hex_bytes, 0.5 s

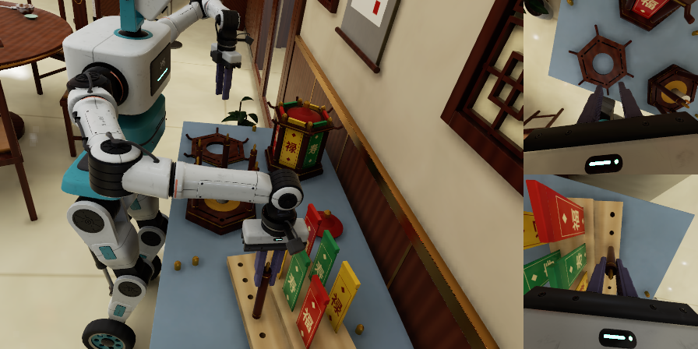R 105 669 547, 1 100 0, -98 1 -18, 21. L -64 561 1282, 0 100 0, 60 0 -80, 35. Base. Camera 834, 8 57 82, 99 -15 0

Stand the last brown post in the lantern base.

75681358D800800800FF7800800800800800800B98800800800
